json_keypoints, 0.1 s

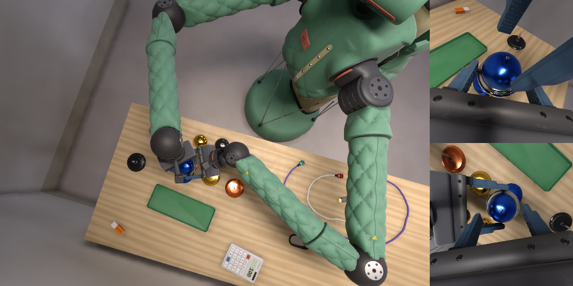R 743 258 181, -3 24 -97, 99 14 0, 70. L 738 263 123, 84 -14 -53, -16 -99 0, 78. Camera 667 340 1037, -6 -14 -99, -94 33 1
{"right": {"points": [747.5, 229.4, 296.9, 698.7, 252.1, 180.5, 788.2, 264.9, 180.5]}, "left": {"points": [637.5, 279.5, 186.7, 729.9, 214.3, 123.2, 745.8, 311.4, 123.0]}}

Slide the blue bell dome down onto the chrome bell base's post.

{"right": {"points": [751.2, 195.3, 323.9, 701.8, 222.3, 208.8, 791.2, 235.1, 208.8]}, "left": {"points": [638.2, 279.7, 187.1, 731.9, 220.0, 123.6, 745.5, 307.7, 123.3]}}
